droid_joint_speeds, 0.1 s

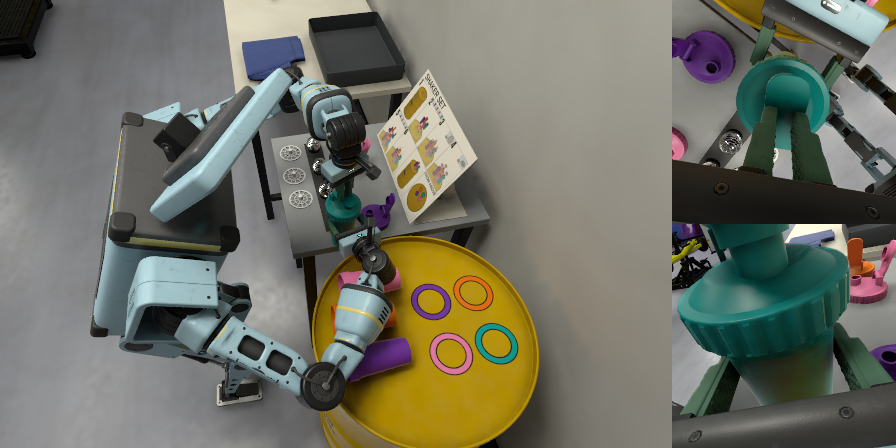R joints 89 38 -66 100 -44 51 -69, 468 -1 135, -21 95 -21, 98 22 0, 74. L joints 134 11 -79 86 -75 104 -166, 469 -3 243, 1 -1 -100, -91 -42 0, 14. Torso joints 397. Base. Camera 289 -697 1078, 13 58 -80, 98 -21 1

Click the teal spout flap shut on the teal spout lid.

[0.00, 0.00, 0.00, 0.00, 0.00, 0.00, 0.00, 0.42, -0.06, 0.00, -0.03, 0.04, -0.05, -0.05, 0.02, 0.87, 0.000, 0.000, 0.000, 0.00]
